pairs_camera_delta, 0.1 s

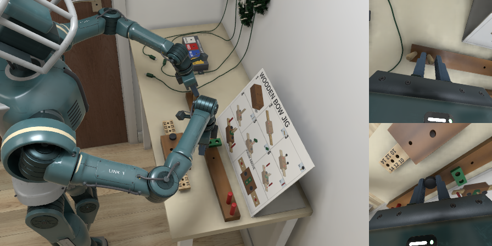R 62 88 1386, -2 66 75, 16 -74 66, 25. L 43 -129 1592, 32 57 76, 21 73 -65, 21. Base. Camera 1185, 3 -67 -75

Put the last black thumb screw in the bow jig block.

R: position x=-28 y=+3 z=-2 rotation rx=+0.3 ry=-16.5 rz=-18.2 grip=-25 | L: position x=+0 y=+0 z=+0
